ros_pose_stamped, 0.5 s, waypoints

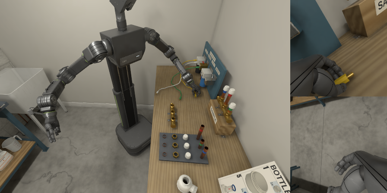R 305 -652 1116, 94 -10 -32, -34 -34 -88, 33, tips 13 16 104, 20 62 105, 6 62 105, -8 34 56, -18 33 50. L 449 451 863, 16 -13 -98, -79 -61 -5, 12, tips 13 -30 103, 20 -54 105, 5 -54 104, -8 -33 49, -18 -33 44. Base. Camera 922 -495 1723, -60 45 -66, 63 77 -5
right_pose: {position: {x: 0.3053, y: -0.6517, z: 1.1164}, orientation: {x: -0.650, y: 0.488, z: -0.500, w: 0.299}}
right_gripper: {position: 0.0331}
right_thumb: {thumb_x: 0.0128, thumb_y: 0.0163, thumb_z: 0.1041}
right_index: {index_x: 0.0199, index_y: 0.0619, index_z: 0.1051}
right_middle: {middle_x: 0.0056, middle_y: 0.0620, middle_z: 0.1050}
right_ring: {ring_x: -0.0080, ring_y: 0.0340, ring_z: 0.0556}
right_little: {little_x: -0.0182, little_y: 0.0332, little_z: 0.0498}
left_pose: {position: {x: 0.4492, y: 0.4506, z: 0.8626}, orientation: {x: 0.891, y: -0.442, z: 0.103, w: 0.024}}
left_gripper: {position: 0.0118}
left_thumb: {thumb_x: 0.0131, thumb_y: -0.0296, thumb_z: 0.1028}
left_index: {index_x: 0.0203, index_y: -0.0539, index_z: 0.1046}
left_middle: {middle_x: 0.0054, middle_y: -0.0541, middle_z: 0.1040}
left_ring: {ring_x: -0.0079, ring_y: -0.0335, ring_z: 0.0490}
left_little: {little_x: -0.0177, little_y: -0.0329, little_z: 0.0442}
base: {forward: 0.0000, left: 0.0000, turn_left: 0.000}

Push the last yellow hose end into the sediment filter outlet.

right_pose: {position: {x: 0.3054, y: -0.6516, z: 1.1165}, orientation: {x: -0.650, y: 0.488, z: -0.500, w: 0.298}}
right_gripper: {position: 0.0333}
right_thumb: {thumb_x: 0.0126, thumb_y: 0.0157, thumb_z: 0.1041}
right_index: {index_x: 0.0200, index_y: 0.0624, index_z: 0.1052}
right_middle: {middle_x: 0.0057, middle_y: 0.0621, middle_z: 0.1049}
right_ring: {ring_x: -0.0086, ring_y: 0.0342, ring_z: 0.0560}
right_little: {little_x: -0.0181, little_y: 0.0332, little_z: 0.0498}
left_pose: {position: {x: 0.4468, y: 0.4513, z: 0.8785}, orientation: {x: 0.902, y: -0.415, z: 0.114, w: 0.044}}
left_gripper: {position: 0.0000}
left_thumb: {thumb_x: 0.0162, thumb_y: -0.0568, thumb_z: 0.0894}
left_index: {index_x: 0.0179, index_y: -0.0377, index_z: 0.0984}
left_middle: {middle_x: 0.0049, middle_y: -0.0395, middle_z: 0.0978}
left_ring: {ring_x: -0.0089, ring_y: -0.0353, ring_z: 0.0469}
left_little: {little_x: -0.0178, little_y: -0.0346, little_z: 0.0425}
